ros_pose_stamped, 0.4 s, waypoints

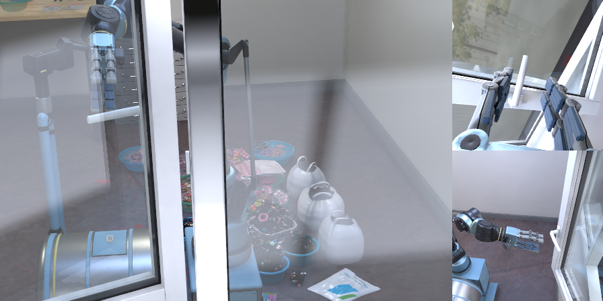R -30 -705 1436, 5 -96 -29, -13 28 -95, 55. Camera 85 -2171 1927, 8 91 -40, 99 -10 -3
pose: {position: {x: -0.0304, y: -0.7049, z: 1.4365}, orientation: {x: 0.066, y: -0.801, z: 0.595, w: 0.020}}
gripper: {position: 0.0551}

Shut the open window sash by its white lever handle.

pose: {position: {x: -0.0370, y: -0.7118, z: 1.4423}, orientation: {x: 0.053, y: -0.798, z: 0.600, w: 0.013}}
